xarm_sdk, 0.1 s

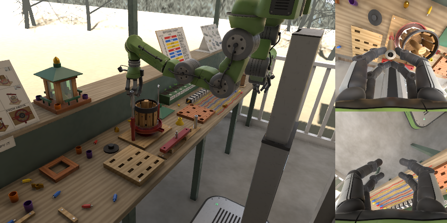R 112 -579 209, 0 0 -100, 57 82 0, 36, tips 19 -26 146, 18 26 146, -18 25 146, -18 -25 146. L 584 204 308, -1 1 -100, 26 -97 -2, 15, tips 18 14 146, 18 -17 146, -18 -5 145, -18 6 145. Base. Camera -174 1090 785, 47 -76 -44, -84 -55 5
right.set_servo_cartesian([112.5, -579.0, 208.9, 179.9, -0.1, 145.2])
right.set_gripper_position(246)
right.move_thumb(18.6, -26.3, 146.2)
right.move_index(18.4, 26.2, 146.4)
right.move_middle(-18.4, 25.4, 146.3)
right.move_ring(-18.4, -25.4, 146.4)
left.set_servo_cartesian([584.1, 204.1, 308.2, -179.1, 0.6, 14.9])
left.set_gripper_position(103)
left.move_thumb(18.3, 14.4, 146.1)
left.move_index(18.4, -16.8, 145.5)
left.move_middle(-18.4, -4.7, 145.1)
left.move_ring(-18.4, 5.5, 145.0)
base.move(0.0, 0.0, 0.0)

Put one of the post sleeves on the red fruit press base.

right.set_servo_cartesian([112.4, -579.0, 208.8, 179.8, -0.2, 145.2])
right.set_gripper_position(248)
right.move_thumb(18.6, -26.5, 146.2)
right.move_index(18.4, 25.6, 146.5)
right.move_middle(-18.4, 25.7, 146.4)
right.move_ring(-18.4, -25.8, 146.4)
left.set_servo_cartesian([583.4, 203.9, 280.5, -179.2, 0.4, 14.9])
left.set_gripper_position(0)
left.move_thumb(18.3, -0.6, 140.1)
left.move_index(18.4, 4.8, 136.3)
left.move_middle(-18.4, 14.7, 134.7)
left.move_ring(-18.4, -13.9, 134.6)
base.move(-0.1, -0.2, 0.0)
